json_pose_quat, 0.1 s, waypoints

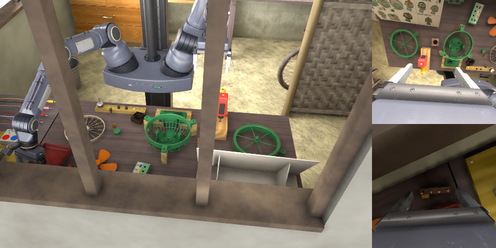R 716 -361 56, 25 -8 -97, -31 -95 0, 110. L 407 323 401, 0 0 -100, 0 -100 0, 110. Base. Camera 1465 325 1085, -73 -7 -68, -10 99 1
{"right": {"position": [0.716, -0.361, 0.056], "rotation": [0.020, 0.979, -0.155, 0.130], "gripper": 0.110}, "left": {"position": [0.407, 0.323, 0.401], "rotation": [0.000, 1.000, 0.000, -0.001], "gripper": 0.110}, "base": [0.000, 0.000, 0.000]}

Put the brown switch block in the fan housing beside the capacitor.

{"right": {"position": [0.715, -0.363, 0.026], "rotation": [0.020, 0.980, -0.153, 0.129]}, "left": {"position": [0.406, 0.323, 0.401]}}
